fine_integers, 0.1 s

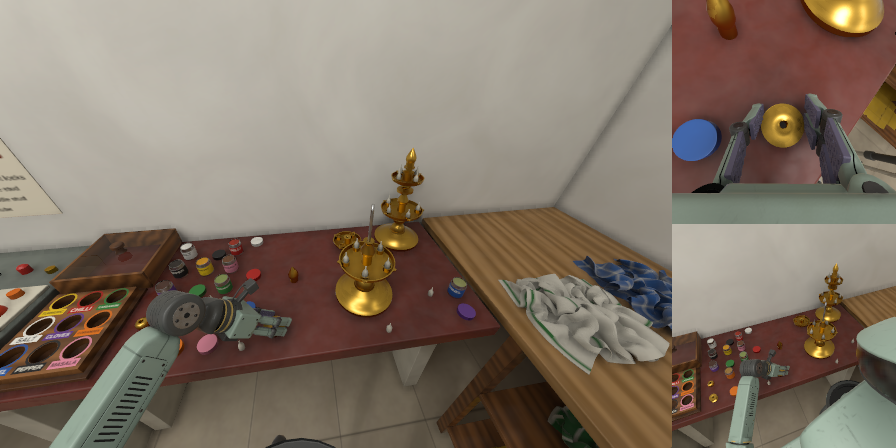R 605 -4 24, 20 -61 -77, -87 -47 14, 51. Base. Camera 238 -32 566, 76 -29 -58, -36 -93 0
60468,-429,2439,22549,-12691,6957,5127,0,0,0

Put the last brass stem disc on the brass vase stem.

60468,-429,4239,22555,-12703,6965,4111,-6,19,0
